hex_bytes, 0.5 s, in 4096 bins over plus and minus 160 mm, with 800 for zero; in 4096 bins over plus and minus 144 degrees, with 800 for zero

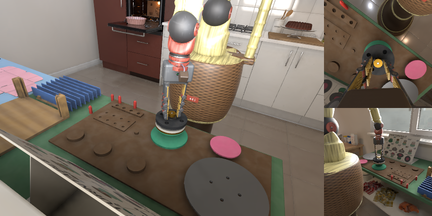R 63 357 555, -1 100 -1, 99 1 16, 36. Camera 483, 4 53 85, 100 -7 0

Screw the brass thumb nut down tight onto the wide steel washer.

8027FE7FF7FE7FE622B9A
